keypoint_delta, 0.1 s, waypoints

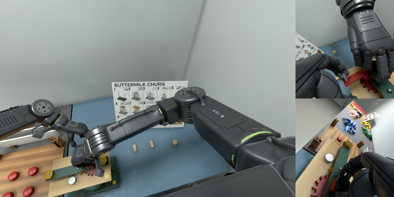R -228 571 135, 1 100 0, -100 1 -8, 28, tips 9 19 104, 20 61 105, 5 60 105, -8 34 53, -18 33 48. L -262 566 202, 11 88 -46, -97 0 -24, 40, tips 12 -13 104, 20 -65 106, 5 -65 105, -8 -33 55, -18 -33 50. Base. Camera 810, 0 79 62, 100 0 0

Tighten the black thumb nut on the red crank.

R499498504498500517500499476t500497500i500502500m500503500r500500500l500500500 L500499499496502501505501502t500500500i500500500m500499500r500500499l501500499 B500500500
